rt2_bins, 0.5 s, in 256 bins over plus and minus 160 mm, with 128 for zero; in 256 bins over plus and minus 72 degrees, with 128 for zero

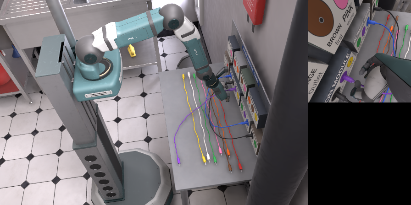R 647 71 126, 53 60 -60, 6 -73 -68, 9, tips 17 30 107, 18 64 108, 7 43 72. Camera 324 -976 1359, -4 64 -76, 99 -9 -13

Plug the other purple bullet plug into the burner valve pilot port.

0 101 108 134 101 126 170 232 128 128 128 128 128 128 128 128 128
